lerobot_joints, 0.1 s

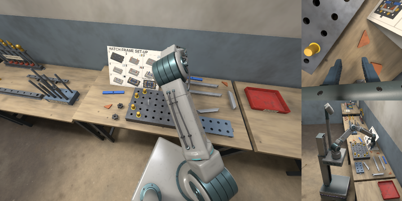R joints -56 54 -45 80 40 62 35, 586 296 120, 0 0 -100, 52 86 0, 41. Torso joints 545. Base. Head 26 56. Camera -13 182 725, 50 25 -83, 44 -90 0
{"j1.pos": -55.5, "j2.pos": 53.6, "j3.pos": -45.0, "j4.pos": 80.4, "j5.pos": 40.2, "j6.pos": 62.5, "j7.pos": 34.6, "grip.pos": 37, "t1.pos": 545.5, "forward.pos": 0.0, "left.pos": 0.0, "turn_left.pos": 0.0, "pan.pos": 26.4, "tilt.pos": 55.9}

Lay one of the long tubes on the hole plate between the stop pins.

{"j1.pos": -47.9, "j2.pos": 56.6, "j3.pos": -45.7, "j4.pos": 75.5, "j5.pos": 41.5, "j6.pos": 64.8, "j7.pos": 38.8, "grip.pos": 37, "t1.pos": 545.5, "forward.pos": -0.1, "left.pos": 0.0, "turn_left.pos": 0.0, "pan.pos": 26.4, "tilt.pos": 55.9}
